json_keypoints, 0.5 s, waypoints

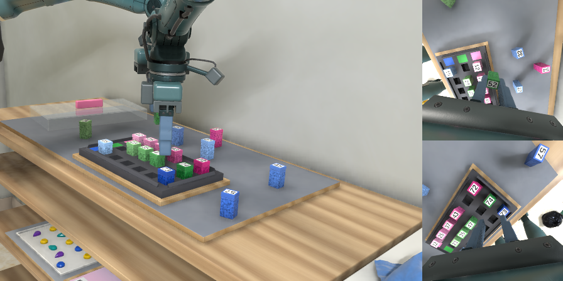R 425 -39 96, 0 0 -100, -38 -93 0, 34. L 492 141 124, 0 1 -100, 98 -17 0, 24. Base. Camera 83 -792 358, 48 83 -29, 87 -49 6
{"right": {"points": [424.8, -39.5, 215.5, 434.9, -14.6, 95.6, 414.5, -64.1, 95.5]}, "left": {"points": [492.1, 140.0, 243.7, 513.8, 136.9, 123.7, 471.0, 144.6, 123.6]}, "base": [0.0, 0.0, 0.000]}

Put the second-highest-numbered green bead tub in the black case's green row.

{"right": {"points": [460.1, -140.6, 215.1, 478.8, -121.0, 95.2, 441.4, -159.4, 95.1]}, "left": {"points": [455.8, 10.7, 237.3, 463.2, -3.8, 117.2, 448.4, 26.4, 117.4]}}
